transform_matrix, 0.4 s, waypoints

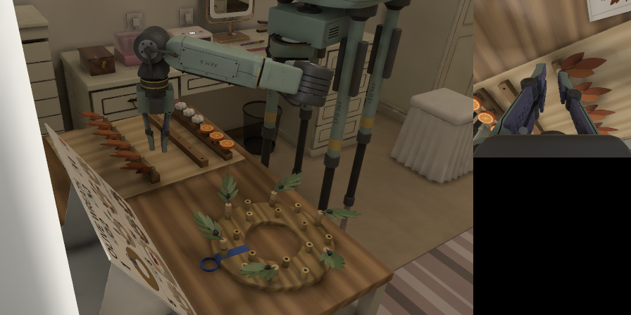R 721 -27 134, 0 1 -100, 82 -57 0, 17. Base. Camera 1293 722 672, -65 -55 -52, -67 74 5
matrix: 0.575 0.818 0.003 0.721 0.818 -0.575 0.008 -0.027 0.008 -0.002 -1.000 0.134; gripper: 0.017
base: 0.000 0.000 0.000

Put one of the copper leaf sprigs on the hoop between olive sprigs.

matrix: 0.920 0.393 0.002 0.715 0.393 -0.920 0.006 -0.053 0.004 -0.004 -1.000 0.113
